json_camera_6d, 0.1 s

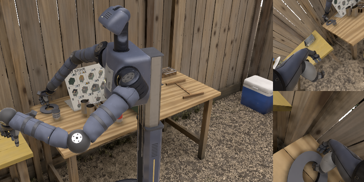R -689 104 2158, -4 87 49, -77 -34 54, 48, tips 15 16 124, 21 78 125, 4 78 125, -13 79 122, -28 81 109. L -564 233 1341, -1 89 46, 51 40 -76, 38, tips 16 -20 124, 24 -73 125, 6 -73 125, -10 -40 66, -21 -40 59. Base. Camera 1836, 1 -89 -46
{"right": {"position": [-0.689, 0.104, 2.158], "rotation": [-0.637, 0.356, -0.684, -0.770, -0.338, 0.541], "gripper": 0.048, "thumb": [0.015, 0.016, 0.124], "index": [0.021, 0.078, 0.125], "middle": [0.004, 0.078, 0.125], "ring": [-0.013, 0.079, 0.122], "little": [-0.028, 0.081, 0.109]}, "left": {"position": [-0.564, 0.233, 1.341], "rotation": [0.862, -0.223, 0.456, 0.507, 0.399, -0.764], "gripper": 0.038, "thumb": [0.016, -0.020, 0.124], "index": [0.024, -0.073, 0.125], "middle": [0.006, -0.073, 0.125], "ring": [-0.010, -0.040, 0.066], "little": [-0.021, -0.040, 0.059]}, "base": [0.000, 0.000, 0.000]}

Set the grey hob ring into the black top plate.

{"right": {"position": [-0.689, 0.114, 2.163], "rotation": [-0.638, 0.356, -0.683, -0.769, -0.340, 0.541], "gripper": 0.048, "thumb": [0.015, 0.015, 0.124], "index": [0.021, 0.078, 0.125], "middle": [0.004, 0.079, 0.125], "ring": [-0.013, 0.079, 0.122], "little": [-0.028, 0.081, 0.109]}, "left": {"position": [-0.564, 0.233, 1.340], "rotation": [0.862, -0.224, 0.456, 0.507, 0.399, -0.764], "gripper": 0.038, "thumb": [0.015, -0.020, 0.124], "index": [0.024, -0.074, 0.125], "middle": [0.006, -0.073, 0.125], "ring": [-0.010, -0.040, 0.066], "little": [-0.021, -0.040, 0.059]}, "base": [0.000, 0.000, 0.000]}
